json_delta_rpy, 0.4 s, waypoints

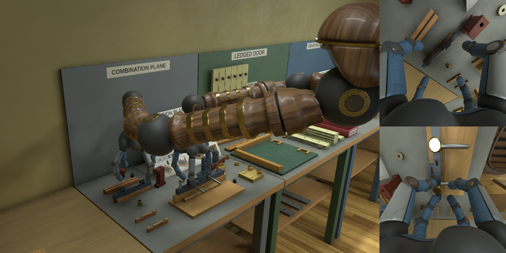R 676 200 112, 1 0 -100, -79 61 -1, 45, tips 0 -34 180, 30 2 179, 0 30 179, -31 0 179. L 834 356 114, 0 0 -100, 13 -99 0, 129, tips 0 75 179, 74 0 179, 0 -74 179, -74 0 179. Base. Camera -264 896 728, 76 -55 -33, -58 -81 1

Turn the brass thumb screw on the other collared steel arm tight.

{"right": {"position": {"x": 12.1, "y": -31.3, "z": -0.6}, "rotation": {"roll": 0.1, "pitch": 0.5, "yaw": -0.1}, "grip": 0.21, "thumb": {"thumb_x": 0.0, "thumb_y": 4.3, "thumb_z": -1.4}, "index": {"index_x": 0.2, "index_y": -1.9, "index_z": -0.4}, "middle": {"middle_x": -0.4, "middle_y": 0.1, "middle_z": -0.5}, "ring": {"ring_x": -0.3, "ring_y": 0.0, "ring_z": 0.1}}, "left": {"position": {"x": -0.2, "y": -1.5, "z": 0.5}, "rotation": {"roll": 0.1, "pitch": 0.0, "yaw": 0.0}, "thumb": {"thumb_x": 0.0, "thumb_y": 0.2, "thumb_z": 0.1}, "index": {"index_x": 0.4, "index_y": 0.0, "index_z": 0.0}, "middle": {"middle_x": 0.0, "middle_y": -0.2, "middle_z": 0.2}, "ring": {"ring_x": 0.3, "ring_y": 0.0, "ring_z": 0.1}}, "base": {"forward": 0.0, "left": 0.2, "turn_left": 0.0}}
